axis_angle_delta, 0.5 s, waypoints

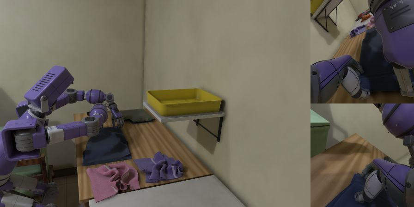R 498 266 23, 0 -1 -100, 9 100 -1, 50, tips 15 15 124, 21 79 125, 4 79 125, -12 80 122. L 632 277 24, 0 0 -100, -41 91 0, 50, tips 15 -14 124, 21 -79 125, 4 -80 125, -13 -79 122. Base. Camera 323 -1336 731, 34 89 -30, 94 -35 4

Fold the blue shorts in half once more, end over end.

right position: 0.0 0.0 -0.8; rotation: 0.97 0.24 -0.03 0.7; gripper: 5.0; thumb: 0.0 0.0 0.0; index: 0.0 0.0 0.0; ring: 0.0 0.0 0.0
left position: 0.0 0.0 -0.6; gripper: 5.0; thumb: 0.0 0.0 0.0; index: 0.0 0.0 0.0; middle: 0.0 0.1 0.0; ring: 0.0 0.0 0.0
base: 0.0 0.0 0.0
